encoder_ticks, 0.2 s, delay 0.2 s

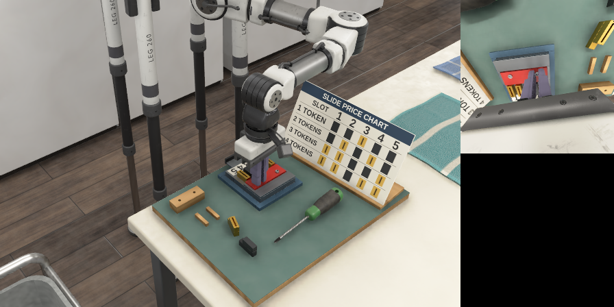R joints -34 87 87 108 -88 -94 -88, 693 -160 63, 0 1 -100, 24 -97 -1, 7. Torso joints 661. Camera 1483 -721 915, -66 41 -63, 52 85 0
1659,3035,3037,3274,1048,976,1052,7,661

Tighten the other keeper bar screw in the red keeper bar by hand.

1659,3038,3037,3274,1045,976,1679,0,660
